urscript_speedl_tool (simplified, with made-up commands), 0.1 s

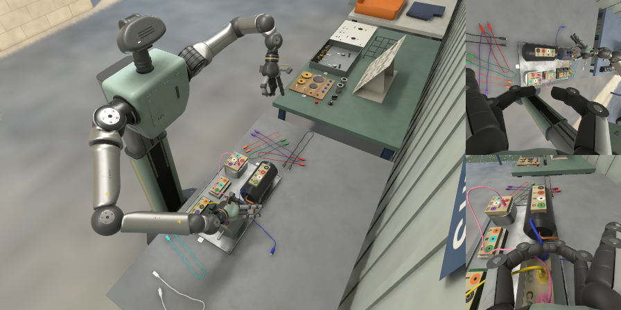R -5 1103 704, 50 47 73, 84 -4 -54, 0, tips 0 -8 127, 23 98 134, 0 2 128, -23 98 133. L 130 833 1075, -9 82 -56, -53 -52 -68, 22, tips 0 21 129, 23 -103 129, 0 -19 130, -23 -100 132. Base. Camera 1247, -3 75 66, 100 4 0

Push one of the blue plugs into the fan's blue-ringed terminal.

right: speedl(in_tool([-0.018, -0.001, 0.022, 0.00, 0.00, 0.00]), a=5)
right: rq_move(255)
right: set_thumb([0.000, -0.005, 0.012])
right: set_index([0.000, -0.020, 0.008])
right: set_middle([0.000, 0.008, 0.014])
right: set_ring([0.000, -0.026, 0.021])
left: speedl(in_tool([-0.003, 0.001, -0.002, 0.00, 0.00, 0.00]), a=5)
left: rq_move(210)
left: set_thumb([0.000, 0.000, 0.000])
left: set_index([0.000, 0.000, 0.000])
left: set_middle([0.000, 0.000, 0.000])
left: set_ring([0.000, 0.000, 0.000])
set_base([0.000, 0.000, 0.00])
